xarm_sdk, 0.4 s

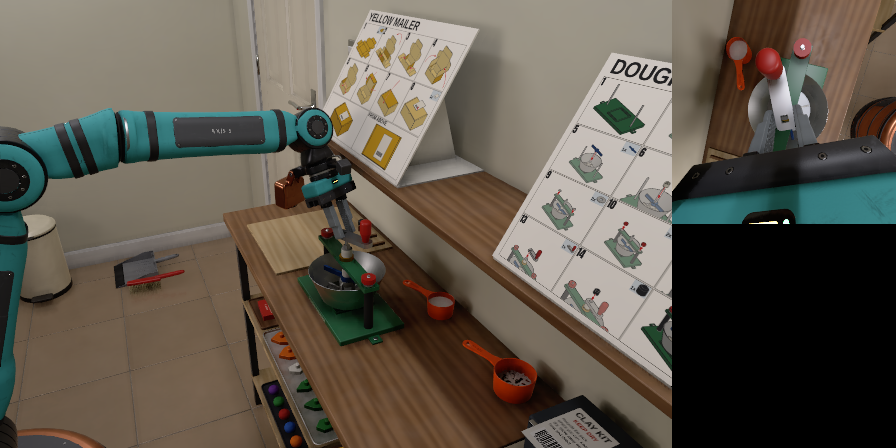R 843 85 190, 23 -35 -91, -84 -55 0, 26. Base. Camera 557 -900 722, 23 86 -45, 96 -27 -2
arm.set_servo_cartesian([842.9, 84.7, 189.8, 179.8, -24.8, -56.7])
arm.set_gripper_position(199)
base.move(0.0, 0.0, 0.0)

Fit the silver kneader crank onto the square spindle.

arm.set_servo_cartesian([846.8, 81.0, 189.0, 179.8, -25.1, -56.0])
arm.set_gripper_position(4)
